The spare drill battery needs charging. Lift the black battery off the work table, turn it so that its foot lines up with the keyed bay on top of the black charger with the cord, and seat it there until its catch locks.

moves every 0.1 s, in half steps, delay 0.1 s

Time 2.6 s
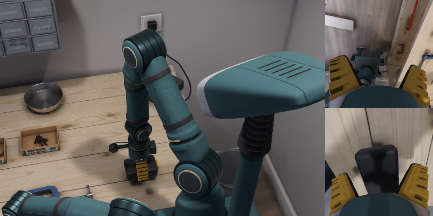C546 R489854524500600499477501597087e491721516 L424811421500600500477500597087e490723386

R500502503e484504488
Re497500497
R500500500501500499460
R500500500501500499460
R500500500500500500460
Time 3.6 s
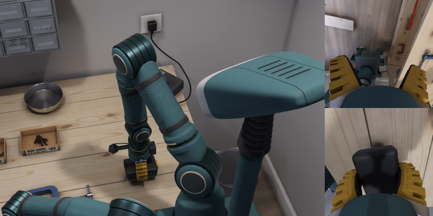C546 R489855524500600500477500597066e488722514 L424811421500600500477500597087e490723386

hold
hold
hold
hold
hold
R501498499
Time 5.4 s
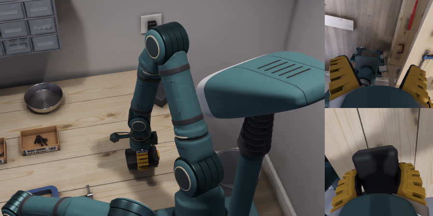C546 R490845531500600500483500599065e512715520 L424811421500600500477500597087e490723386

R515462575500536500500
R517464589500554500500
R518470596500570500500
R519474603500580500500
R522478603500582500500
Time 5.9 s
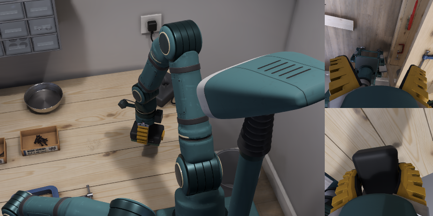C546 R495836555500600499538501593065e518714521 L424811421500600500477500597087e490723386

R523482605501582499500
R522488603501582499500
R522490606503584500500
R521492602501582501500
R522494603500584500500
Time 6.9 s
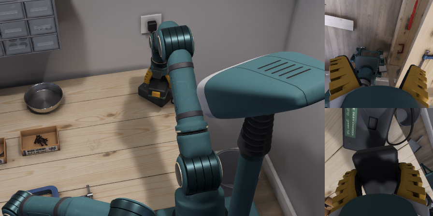C546 R507834613500600499593500462065e516738544 L424811421500600500477500597087e490723386

R519518588500546500500
R513522566500530500500
R510522539503516500500
R505518517503506500500
R502508506
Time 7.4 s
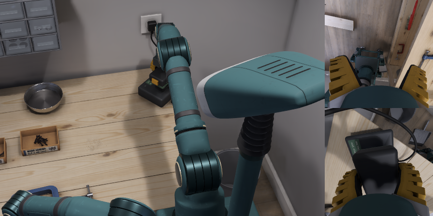C546 R510840629500600500579500439065e516754553 L424811421500600500477500597087e490723386

hold
hold
hold
R500502500
R501506499499500499500
R501508499
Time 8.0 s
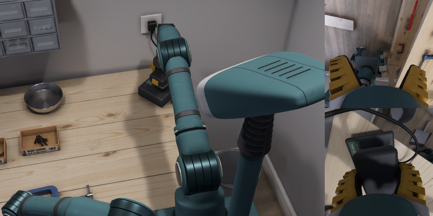C546 R510841629500600500579500439065e516755554 L424811421500600500477500597087e490723386

R500510500
R500510500
R500508500
R500508500
R500508500
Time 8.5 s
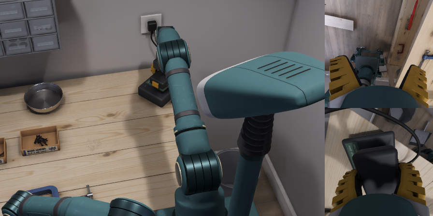C546 R511844629501600499579499439065e515757554 L424811421500600500477500597087e490723386

R500508500
R501508499
R501508499
R500508500
R500510500
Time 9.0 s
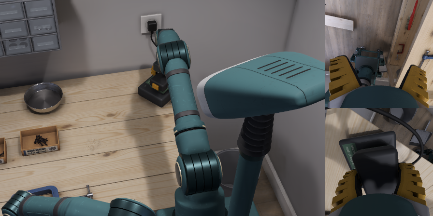C546 R511847629501600500579499439065e515758555 L424811421500600500477500597087e490723386

R500508500
R500508500
R501512499
R500498500
R501498499
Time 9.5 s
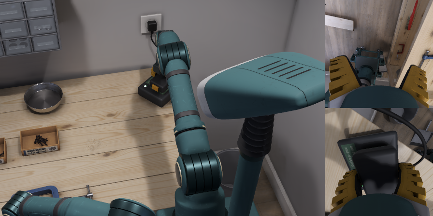C546 R510848629500600500579500439065e515759555 L424811421500600500477500597087e490723386

hold
hold
hold
hold
R501496499
R501492499
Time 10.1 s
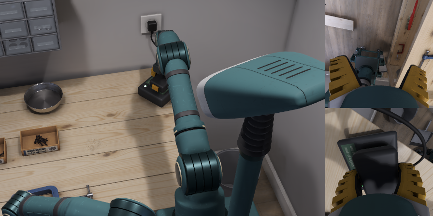C546 R510848629500600500579499439065e515759555 L424811421500600500477500597087e490723386

hold
hold
hold
hold
R500496500
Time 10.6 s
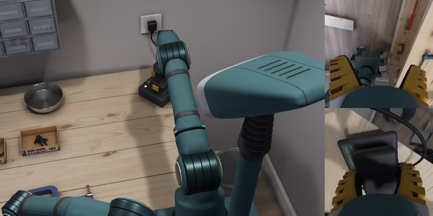C546 R511848629501600499579499439065e515759555 L424811421500600500477500597087e490723386

R500500500500500500516
hold
hold
hold
hold
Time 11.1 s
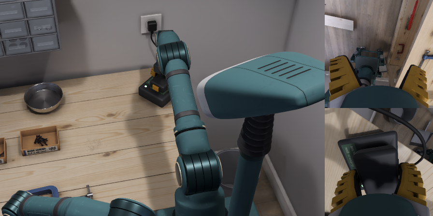C546 R511848629501600500579499439086e515759555 L424811421500600500477500597087e490723386

hold
hold
R499490499
R499476499
R500452500
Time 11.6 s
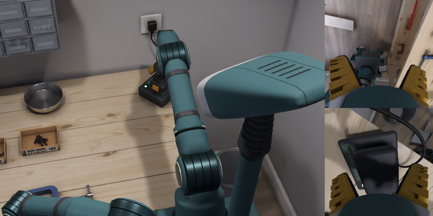C546 R511847629501600499579499439087e515757554 L424811421500600500477500597087e490723386

R500434500
R500424500
R500426500
R499446501
R499466501
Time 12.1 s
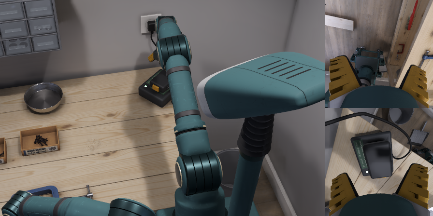C546 R511829629501600500579499439087e516748551 L424811421500600500477500597087e490723386

R500486500
hold
hold
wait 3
R501502501
hold
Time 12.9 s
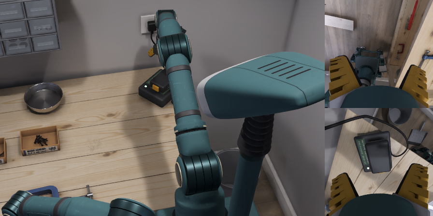C546 R510826629501600499579499439087e516748550 L424811421500600500477500597087e490723386

hold
hold
hold
hold
hold
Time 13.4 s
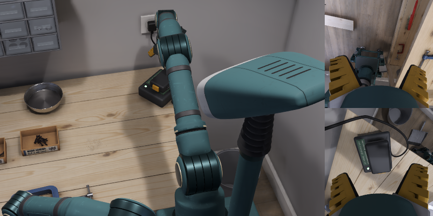C546 R511826629501600499579499439087e516748550 L424811421500600500477500597087e490723386

hold
hold
hold
hold
hold
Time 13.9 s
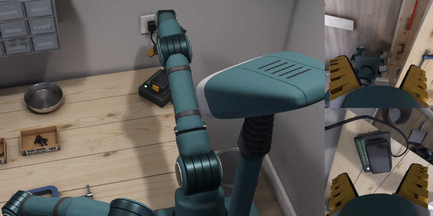C546 R511826629501600499579499439087e516748550 L424811421500600500477500597087e490723386

done
